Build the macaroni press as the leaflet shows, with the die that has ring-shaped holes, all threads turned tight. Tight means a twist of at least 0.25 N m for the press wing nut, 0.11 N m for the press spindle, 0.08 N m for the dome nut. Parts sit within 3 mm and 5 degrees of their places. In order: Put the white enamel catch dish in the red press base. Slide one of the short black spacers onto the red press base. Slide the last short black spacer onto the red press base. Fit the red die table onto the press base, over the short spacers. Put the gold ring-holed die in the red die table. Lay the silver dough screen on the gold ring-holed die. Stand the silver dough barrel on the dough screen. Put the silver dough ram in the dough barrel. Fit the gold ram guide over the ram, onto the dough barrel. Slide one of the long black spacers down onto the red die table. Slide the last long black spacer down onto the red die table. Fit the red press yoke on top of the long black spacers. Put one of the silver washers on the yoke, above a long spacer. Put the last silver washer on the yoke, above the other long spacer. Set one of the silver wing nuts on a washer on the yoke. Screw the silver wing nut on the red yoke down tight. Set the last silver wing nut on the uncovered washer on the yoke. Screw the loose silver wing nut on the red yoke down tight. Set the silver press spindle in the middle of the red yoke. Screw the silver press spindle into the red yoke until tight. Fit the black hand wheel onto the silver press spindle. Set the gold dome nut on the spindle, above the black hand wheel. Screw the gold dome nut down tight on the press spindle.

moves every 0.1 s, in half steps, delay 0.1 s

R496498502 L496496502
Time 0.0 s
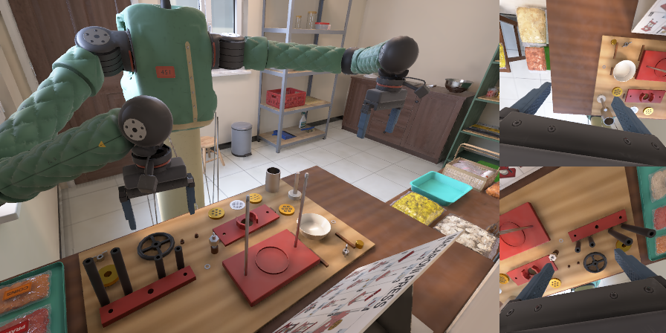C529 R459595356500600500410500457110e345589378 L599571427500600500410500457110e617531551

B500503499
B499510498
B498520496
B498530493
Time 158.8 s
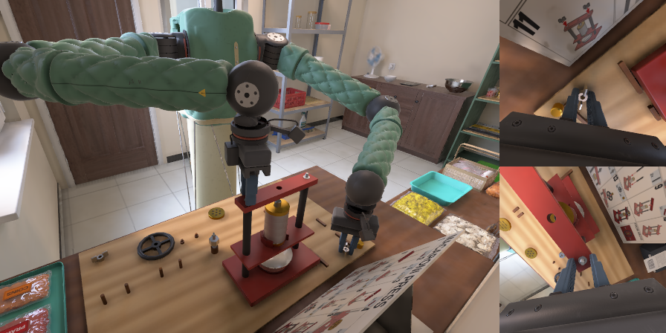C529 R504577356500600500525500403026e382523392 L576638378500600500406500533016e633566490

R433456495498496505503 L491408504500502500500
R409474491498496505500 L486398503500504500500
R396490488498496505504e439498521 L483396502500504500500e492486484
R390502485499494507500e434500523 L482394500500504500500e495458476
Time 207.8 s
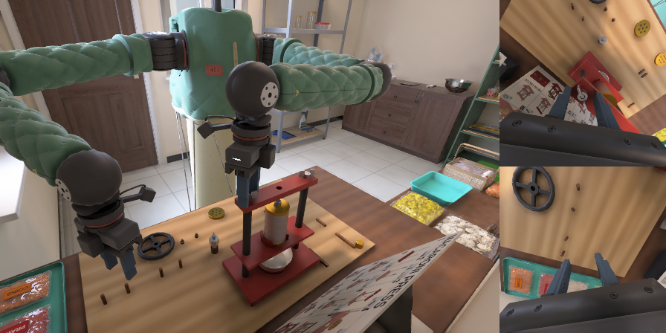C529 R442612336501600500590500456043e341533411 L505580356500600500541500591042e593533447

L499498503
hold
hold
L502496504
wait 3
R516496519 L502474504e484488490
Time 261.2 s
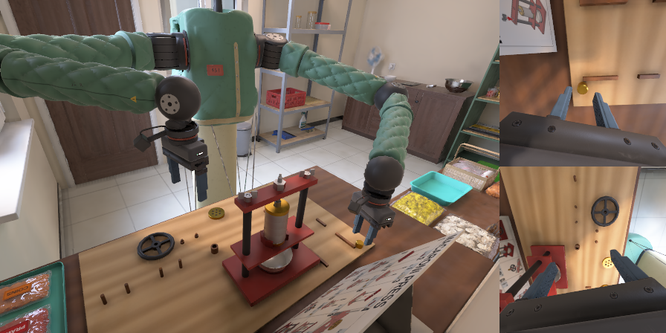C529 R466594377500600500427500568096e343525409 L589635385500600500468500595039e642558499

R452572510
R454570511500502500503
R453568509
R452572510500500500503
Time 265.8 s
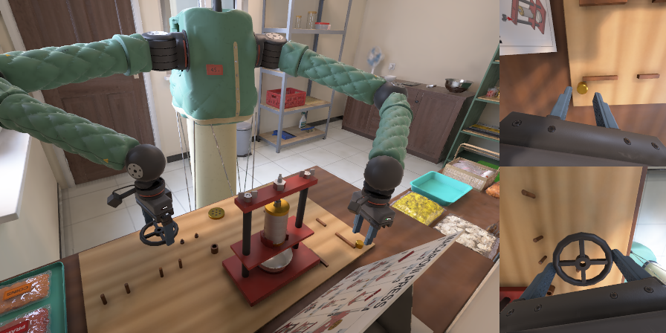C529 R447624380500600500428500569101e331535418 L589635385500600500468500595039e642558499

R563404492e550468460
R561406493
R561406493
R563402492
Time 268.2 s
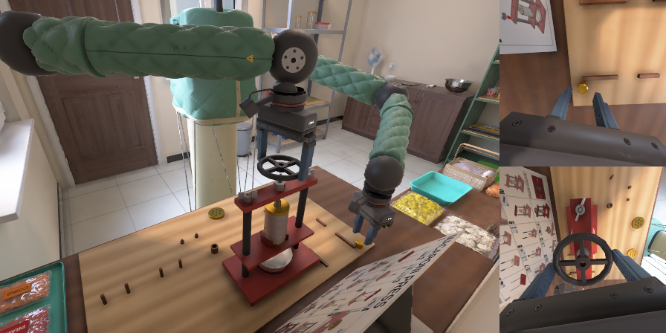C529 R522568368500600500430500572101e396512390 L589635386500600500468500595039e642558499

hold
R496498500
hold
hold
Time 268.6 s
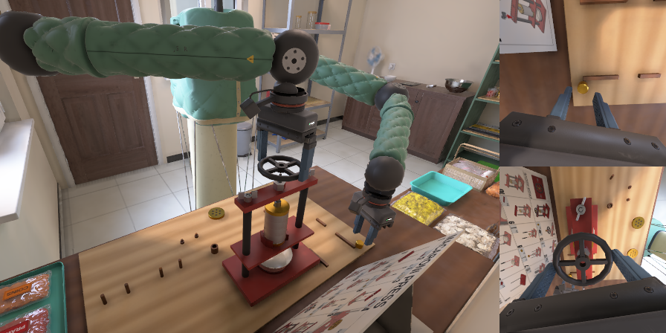C529 R521569367500600500430500572101e396512390 L589635386500600500468500595039e642558499

hold
R500506504
R501514506
R500516504
R498514501
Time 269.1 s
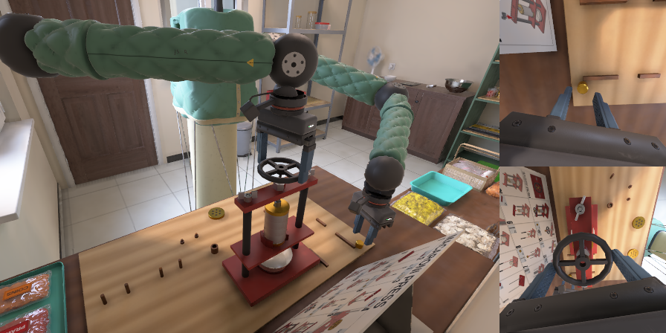C529 R522571368500600500430500572101e396513390 L589635386500600500468500595039e642558499

R498514501
R496514502
hold
hold
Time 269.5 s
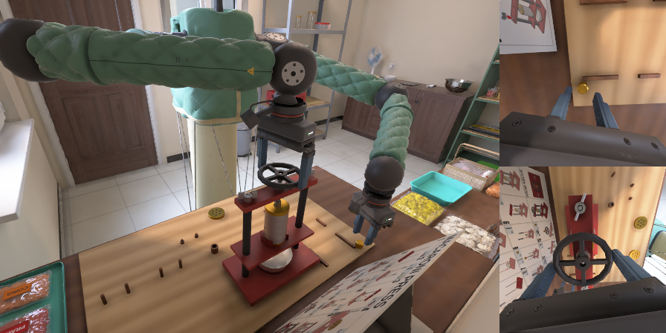C529 R522573368500600500430500572101e396514390 L589635386500600500468500595039e642558499

R496506502501500502500
hold
hold
R496498502
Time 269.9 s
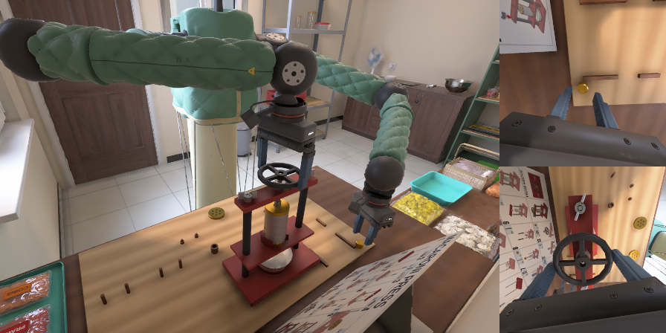C529 R522573368500600500430500572101e397514390 L589635386500600500468500595039e642558499

R496492502e513500498
Re513500498
R496494502
R495502504
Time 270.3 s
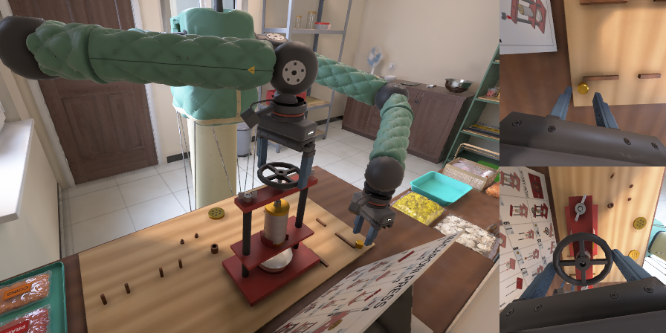C529 R522573367500600500430499572101e397513390 L589635385500600500468500595039e642558499

R497508504
hold
hold
hold
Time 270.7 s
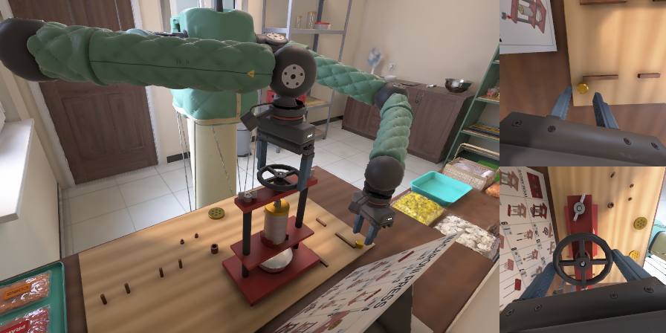C529 R522575368500600500430500572101e397514390 L589635386500600500468500595039e642558499

hold
hold
hold
R496496502
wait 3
R496506502
R496512502
R496510502
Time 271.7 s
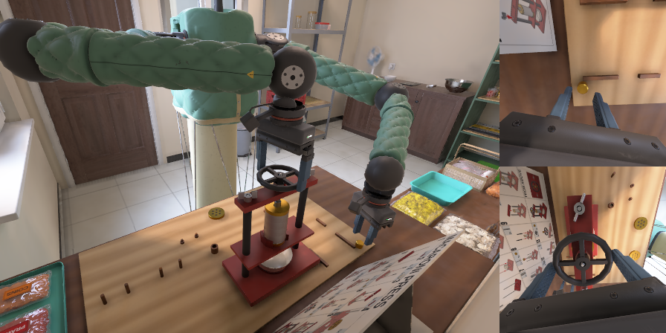C529 R521576368500600500430500572101e396515390 L589635386500600500468500595039e642558499

R496502502
hold
hold
R496500502500500500510 L498514501
L496532500
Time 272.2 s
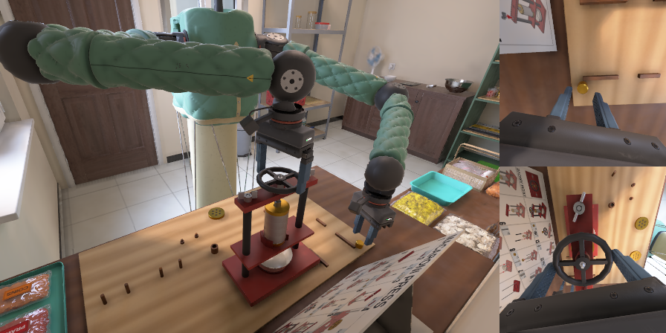C529 R521576368500600500430500572101e396515390 L589636385500600500468500595039e642558499

L496536500
L498524501
L499512503
hold
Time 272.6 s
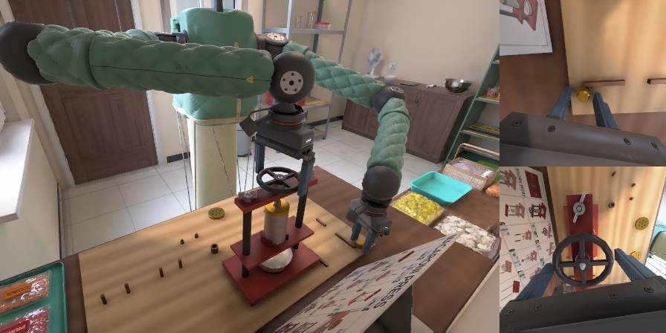C529 R521577368500600500430500572110e396516390 L589643385500600500468500595039e641561499

L498496501
L498496501499498498461
hold
L496498502500500500500
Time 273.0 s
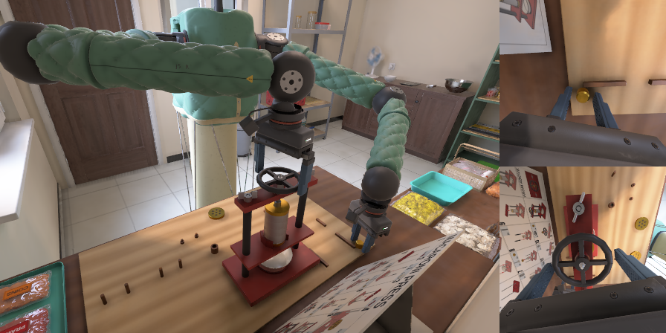C529 R521577368500600500430500572110e396516390 L589643385500600500467500594033e641561499

hold
hold
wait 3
R499472503 L498474501e494492487
R494448501 L496450500500498500500e498480487
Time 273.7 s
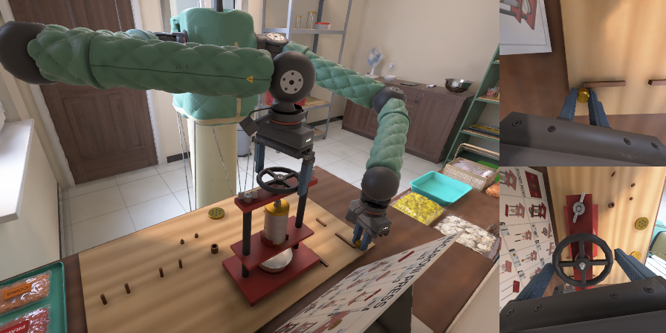C529 R521577368500600500430500572110e396515390 L589643386500600500467500595021e641561499

R472438498 L485428496500486500500
R442450495 L471426496500474500500
R413464487e437490513 L461422492500466500500
R396488484e426502516 L458428491500466500500
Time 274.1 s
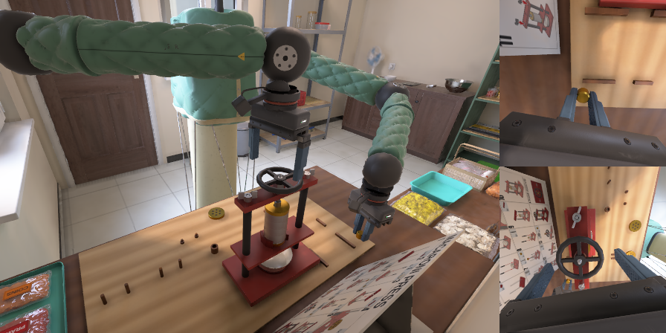C529 R514565367500600500430500572110e386510392 L585629385500600500456500590021e641555497

R390500480e418512520 L459426489500464500500
R394504483e424514522 L460428491500462500500
R401504484 L461430492500464500500
R404504485 L463428492500464500500
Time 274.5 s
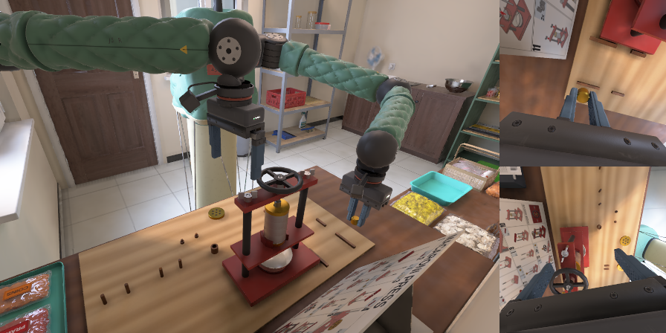C529 R492566363500600500430500572110e367512398 L577614382500600499433501574021e639551492

R407506487 L463428492500464500500
R407508487e438514528 L461428492500462500500e477476462
R409508486e444508527 L461428492500462500500
R414506488 L461430492500464500500
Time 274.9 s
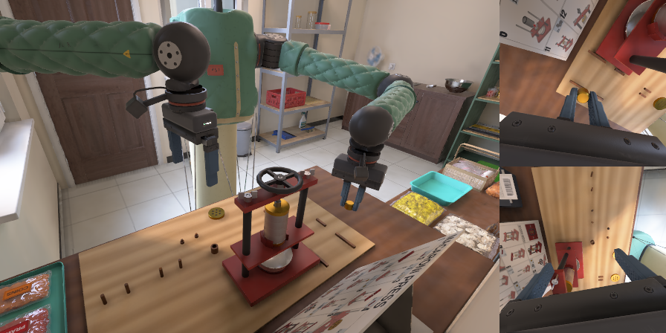C529 R472568359500600500430500572110e351513405 L569599380501600499416501554021e637545487

R434504492 L463430492501464502500
R454500493 L465430492501464502500
R479498497 L465428492500464500500
L463432493500464500500
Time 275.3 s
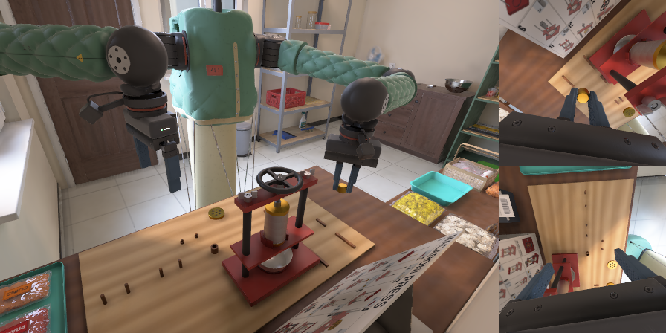C529 R458569357500600500430500572110e343515410 L560585378500600500404500529021e633541481

L459432493500464500500e466474457
L451432491500464500500e462472454
L438436488500464500500e455474449
L428446484500466500500e445484442
